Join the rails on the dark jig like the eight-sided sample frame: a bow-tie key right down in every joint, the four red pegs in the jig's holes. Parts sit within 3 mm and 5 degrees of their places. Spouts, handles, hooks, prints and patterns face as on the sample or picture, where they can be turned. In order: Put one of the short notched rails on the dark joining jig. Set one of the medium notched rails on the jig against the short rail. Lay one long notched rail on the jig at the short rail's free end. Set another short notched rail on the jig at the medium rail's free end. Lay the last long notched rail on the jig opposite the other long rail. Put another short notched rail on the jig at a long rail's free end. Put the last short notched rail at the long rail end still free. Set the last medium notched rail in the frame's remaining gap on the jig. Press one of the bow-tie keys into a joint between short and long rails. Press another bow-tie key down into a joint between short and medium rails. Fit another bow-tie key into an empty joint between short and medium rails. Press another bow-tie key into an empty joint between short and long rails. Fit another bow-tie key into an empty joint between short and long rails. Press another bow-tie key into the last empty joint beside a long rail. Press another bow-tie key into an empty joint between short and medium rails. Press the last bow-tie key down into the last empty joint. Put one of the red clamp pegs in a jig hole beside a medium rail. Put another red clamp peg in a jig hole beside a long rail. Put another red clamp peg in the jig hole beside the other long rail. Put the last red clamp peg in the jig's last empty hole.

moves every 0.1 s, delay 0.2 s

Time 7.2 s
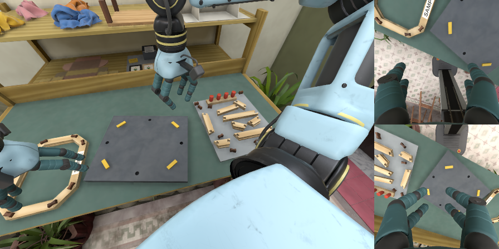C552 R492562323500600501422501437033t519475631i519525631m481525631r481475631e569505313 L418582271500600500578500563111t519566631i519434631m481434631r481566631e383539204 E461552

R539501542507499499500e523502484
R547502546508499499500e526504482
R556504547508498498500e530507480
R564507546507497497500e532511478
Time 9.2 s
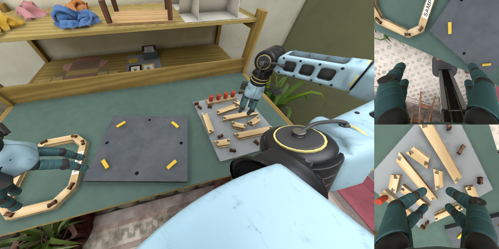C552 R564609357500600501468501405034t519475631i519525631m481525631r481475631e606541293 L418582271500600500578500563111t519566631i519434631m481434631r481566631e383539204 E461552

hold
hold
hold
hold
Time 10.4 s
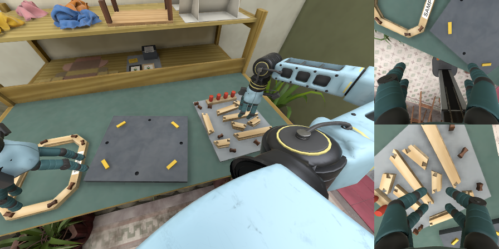C552 R564612356500600500472500404034t519475631i519525631m481525631r481475631e606542293 L418582271500600500578500563111t519566631i519434631m481434631r481566631e383539205 E461552

R500534498
R500518497
R500507498
R500501498
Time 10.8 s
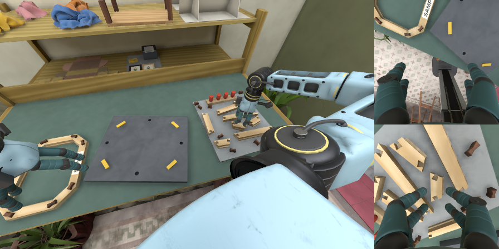C552 R564626355500600500472500404034t519475631i519525631m481525631r481475631e604543297 L418582271500600500578500563111t519566631i519434631m481434631r481566631e383539204 E461552

hold
hold
R501506499
R502512499
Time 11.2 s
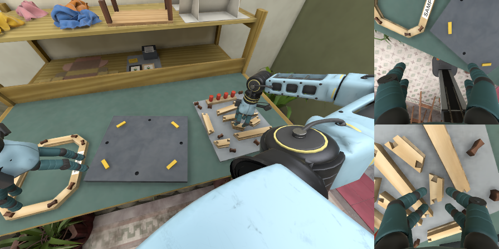C552 R564627356500600500472500404034t519475631i519525631m481525631r481475631e604543297 L418582271500600500578500563111t519566631i519434631m481434631r481566631e383539204 E461552

R502517498
R502518498
R501514499
R500509499
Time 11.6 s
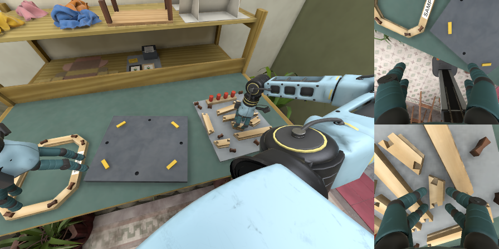C552 R565633355500600500472500404034t519475631i519525631m481525631r481475631e604544299 L418582271500600500578500563111t519566631i519434631m481434631r481566631e383539204 E461552

R500504499
hold
hold
hold
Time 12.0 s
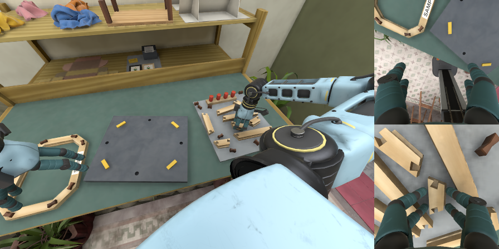C552 R565635356500600500472500404034t519475631i519525631m481525631r481475631e603544300 L418582271500600500578500563111t519566631i519434631m481434631r481566631e383539204 E461552

Rt500505500i500494500m500494500r500506500
hold
Rt500505500i500494500m500494500r500506500
Rt500501500i500498499m500498499r500502499
Rt500506498i500489496m500489496r500511496
Rt500512495i500480492m500480492r500520492
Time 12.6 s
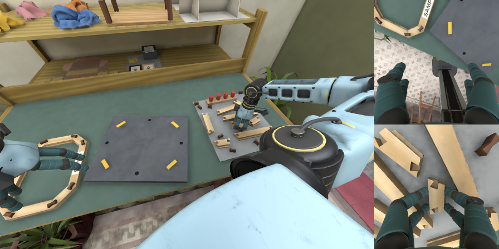C552 R565635356500600500472500404027t519478631i519521632m481522632r481478632e603544300 L418582271500600500578500563111t519566631i519434631m481434631r481566631e383539204 E461552

Rt500516494i500475489m500475489r500525489
hold
R499496498
R497489498500501500500e502502496
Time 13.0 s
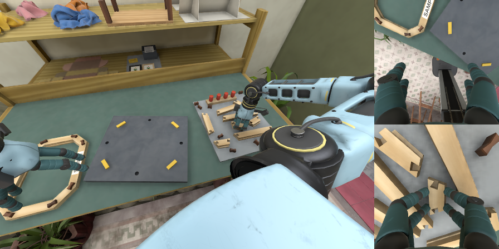C552 R565635356500600500472500404024t519480630i519520631m481520631r481480631e603544300 L418582271500600500578500563111t519566631i519434631m481434631r481566631e383539204 E461552

R490475498500502500500e503502494
R479459498500503500500
R468453497500505500500
R459459497500507500500
